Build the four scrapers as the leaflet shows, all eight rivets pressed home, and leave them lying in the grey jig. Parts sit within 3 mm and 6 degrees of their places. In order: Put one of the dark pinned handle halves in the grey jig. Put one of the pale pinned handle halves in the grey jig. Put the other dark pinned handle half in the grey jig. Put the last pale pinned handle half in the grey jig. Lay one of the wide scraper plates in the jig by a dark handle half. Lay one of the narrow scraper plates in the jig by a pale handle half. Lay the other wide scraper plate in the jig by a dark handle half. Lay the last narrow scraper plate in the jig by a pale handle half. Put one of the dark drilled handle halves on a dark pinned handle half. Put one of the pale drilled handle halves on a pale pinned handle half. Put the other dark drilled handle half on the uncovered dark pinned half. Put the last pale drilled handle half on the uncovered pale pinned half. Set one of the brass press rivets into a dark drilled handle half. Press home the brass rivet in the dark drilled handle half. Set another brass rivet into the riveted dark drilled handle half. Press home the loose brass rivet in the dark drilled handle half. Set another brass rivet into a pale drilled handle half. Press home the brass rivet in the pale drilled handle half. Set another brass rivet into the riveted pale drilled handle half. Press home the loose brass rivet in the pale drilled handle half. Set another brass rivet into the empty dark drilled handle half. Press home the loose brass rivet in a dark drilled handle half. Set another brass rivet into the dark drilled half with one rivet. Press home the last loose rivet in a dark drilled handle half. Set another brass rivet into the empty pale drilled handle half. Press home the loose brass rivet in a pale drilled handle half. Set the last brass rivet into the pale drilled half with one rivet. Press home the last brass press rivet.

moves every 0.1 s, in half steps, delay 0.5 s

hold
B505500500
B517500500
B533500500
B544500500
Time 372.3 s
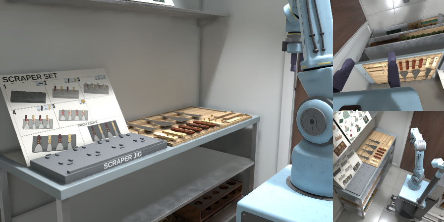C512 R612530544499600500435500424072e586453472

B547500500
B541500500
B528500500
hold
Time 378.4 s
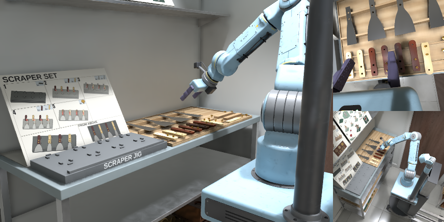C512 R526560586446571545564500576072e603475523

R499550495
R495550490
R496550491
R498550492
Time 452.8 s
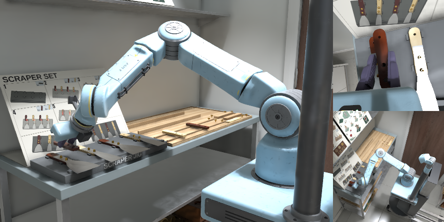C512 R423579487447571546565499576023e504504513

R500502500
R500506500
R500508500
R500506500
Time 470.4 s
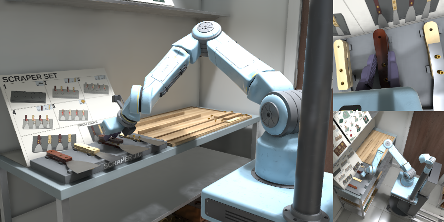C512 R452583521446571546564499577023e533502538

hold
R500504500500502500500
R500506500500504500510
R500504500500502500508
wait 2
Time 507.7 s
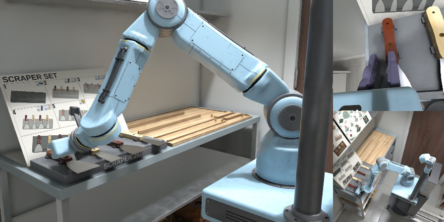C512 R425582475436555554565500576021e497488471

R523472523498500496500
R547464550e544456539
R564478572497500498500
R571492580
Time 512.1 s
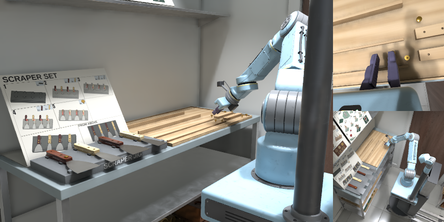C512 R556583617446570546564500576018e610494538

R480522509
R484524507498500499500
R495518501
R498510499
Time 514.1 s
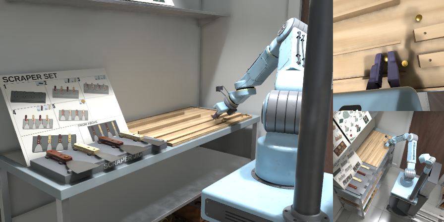C512 R554587620446571546565500576010e609499542

R423500418
R423500418e507516511
R422500416499500502500e493514515
R423498418e480512518
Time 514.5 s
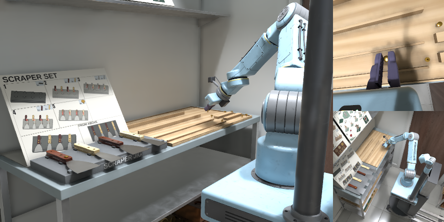C512 R542577606447571546565500576010e606488535

R423500418e465508519
R425500419
R422500416
R422500416
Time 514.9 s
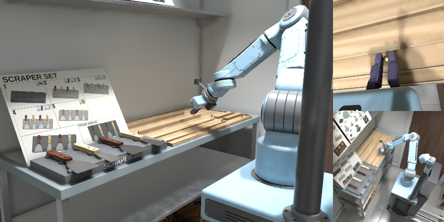C512 R525577588447571546565500576010e609490535

R423500418
R423500418e414502515
R424500417e408504510
R422502416e400502503
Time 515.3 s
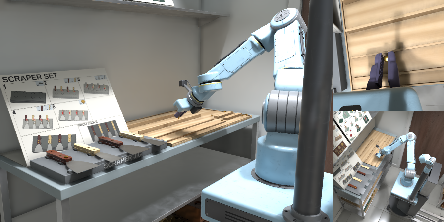C512 R508577570446571546565500576010e602492539

R422500416e395500495
R424500417e392502489
R424500417e392504481
R424500417e393506475
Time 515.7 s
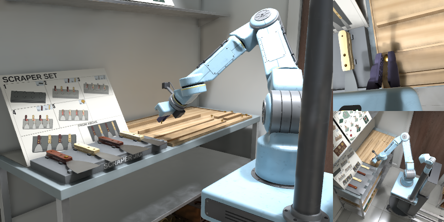C512 R491577552446571546565500576010e585492543

R424500417e395508469
R423500418e398510464
R424502417e402512457
R424500417e405512452
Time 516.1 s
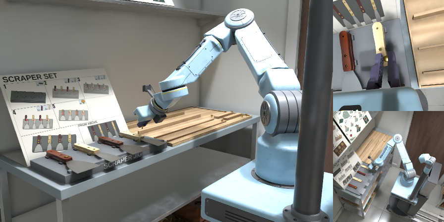C512 R475577533446571546565500576010e562492542

R424500417e410514448
R424500417e412518444
R426500418e419522441
R426500418500500500500e422522439
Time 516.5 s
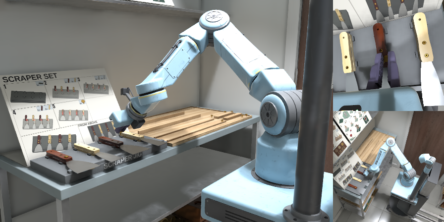C512 R458577515446571546565500576010e539493535

R427504420e428526438
R438512432e438528444
R456520450e454528460
R478514475e475518480
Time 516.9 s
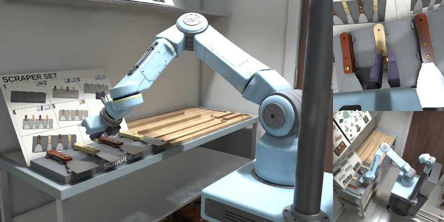C512 R441577497446571546565500576010e518497524

R494506491
R500500500
hold
R497500501
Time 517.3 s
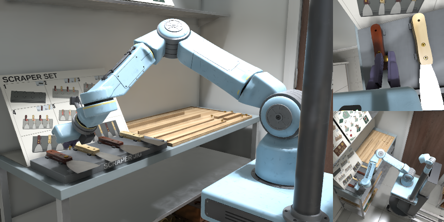C512 R427579481446571546565500576010e503502511

R485506510
R475512515
R481512512
R493508503
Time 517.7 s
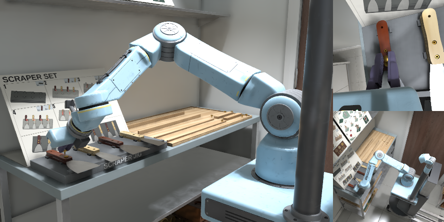C512 R425580479446571546565500576010e500505508

R499504502
R500504500
R500506500
hold
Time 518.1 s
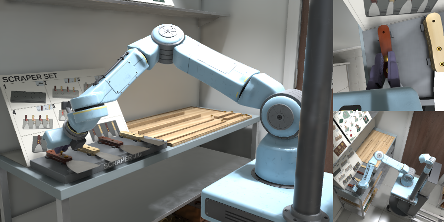C512 R421582481446571546565500576010e499506508

R500502500
hold
hold
R500500500500500500511
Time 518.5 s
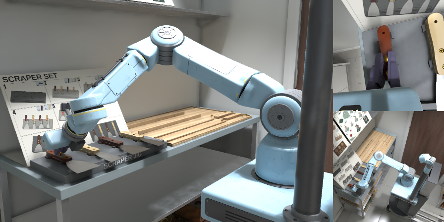C512 R421583481446571546565500576010e498507508

hold
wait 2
R502500501
R502500504
R504494505
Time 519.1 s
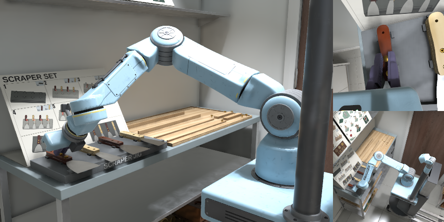C512 R421583481446571546565500576015e498508508

R502486504
R497486493
R489494484e490506489
R487506483
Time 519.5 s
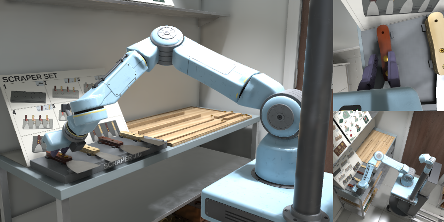C512 R421583481446571546565500576021e498508508

R492516493
R497518501
R498520503
R495524504
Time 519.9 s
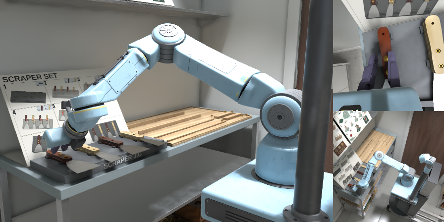C512 R421581481446571546565500576021e499506508

R494528506499500497500
R494530506
hold
hold
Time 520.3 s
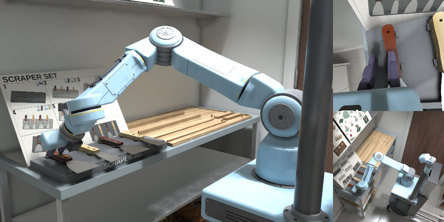C512 R419582479445570546565501576021e497508507

R498512503
R502492504e509494508
R518474520e526480523
R538460542498500499497e544464539
R554472565e558464554
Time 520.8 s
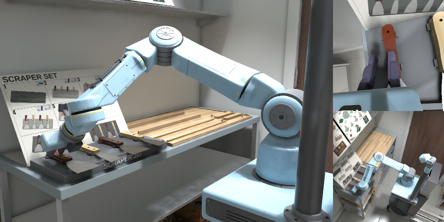C512 R419583479445570546565500576021e496508506

R565492579500500500500e566474561
R569500584e571478564
R570498585e575480562
R570500585e580482558
